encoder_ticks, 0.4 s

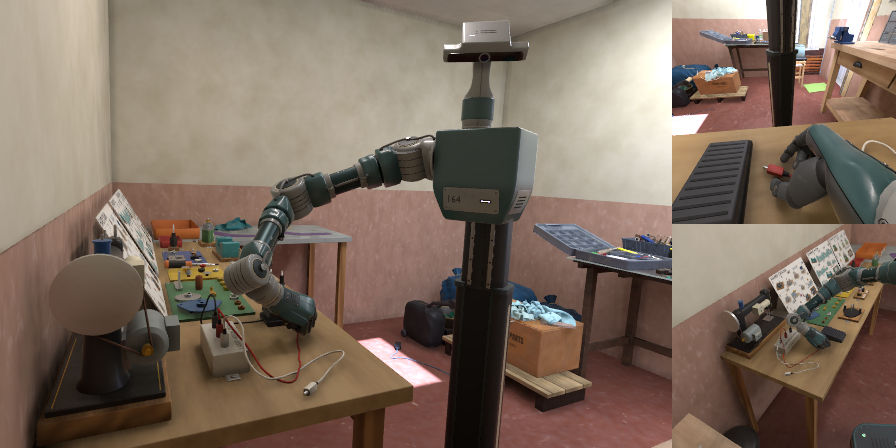R joints 61 48 -90 76 -73 103 89, 366 -279 840, -44 -38 -82, -66 75 0, 14, tips 15 26 124, 15 68 125, 6 43 74, -10 40 66, -21 39 59. Torso joints 754. Base. Camera 1064 392 1203, -77 -63 -12, -64 77 4
2741,2594,1020,2910,1217,3215,3055,14,15,26,124,15,68,125,6,43,74,-10,40,66,-21,39,59,754,0,0,2048

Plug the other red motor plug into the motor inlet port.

2735,2589,1019,2900,1213,3209,3047,11,15,31,124,15,65,124,6,44,74,-10,40,66,-21,39,59,754,0,0,2048
